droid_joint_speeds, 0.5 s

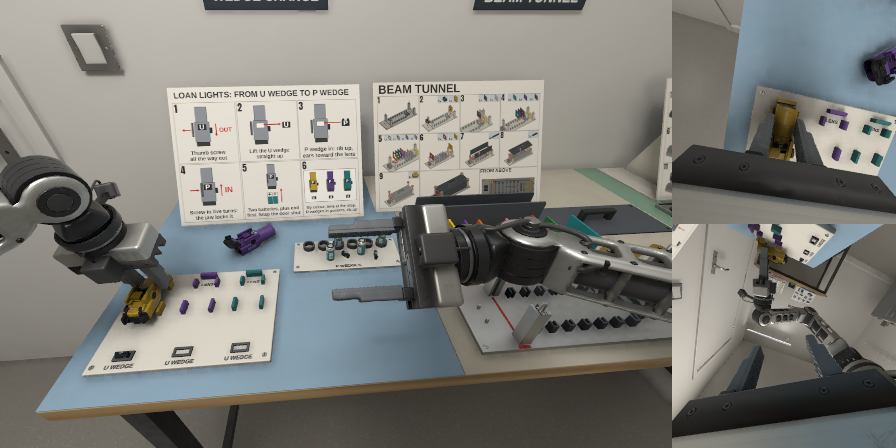R joints 59 64 -74 123 -13 31 50, 356 -40 173, 3 100 0, -82 2 -57, 60. L joints 64 56 -61 105 72 -88 43, 481 260 38, 23 -7 -97, -3 -100 6, 28. Torso joints 368. Base. Camera 127 -9 396, 80 -9 -60, -11 -99 0

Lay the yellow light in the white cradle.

[0.00, 0.00, 0.00, 0.00, 0.00, 0.00, 0.00, 0.46, -0.02, 0.00, -0.01, 0.00, -0.03, 0.03, 0.00, 0.64, 0.000, 0.000, 0.000, 0.000]
